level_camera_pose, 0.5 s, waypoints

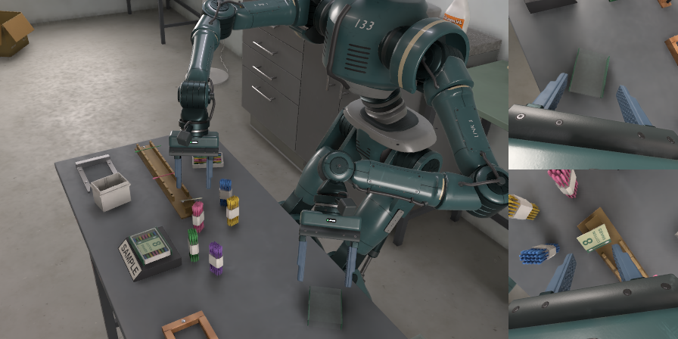R -125 683 950, -2 97 -25, -100 -4 -7, 58. L 149 684 656, -10 77 -63, -99 -3 12, 78. Base. Camera 734, 1 56 83, 100 -3 0
R469671487498597475400496493058 L537671414490577437401497512078 B500500500

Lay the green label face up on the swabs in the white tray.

R468671481504597477405496468058
